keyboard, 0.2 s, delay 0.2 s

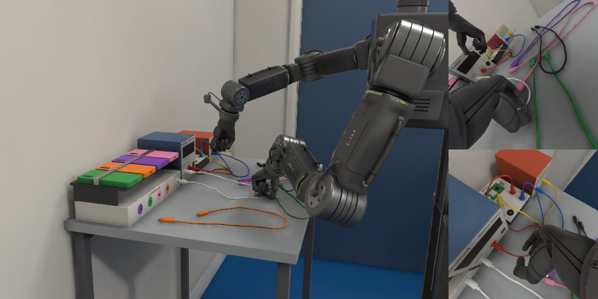R -37 338 1346, -43 78 -45, 15 55 82, 6, tips 14 26 90, 15 53 91, 5 37 62, -8 33 56, -18 33 50. L 128 437 1184, -2 100 3, 52 4 -85, 0, tips 14 -31 90, 16 -43 91, 6 -36 55, -8 -34 50, -18 -33 45. Base. Camera 1255, 0 24 97, 100 -1 0

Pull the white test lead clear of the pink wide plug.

R> x1 L> a5 r13 s8 e1 ring -1 -1 -1
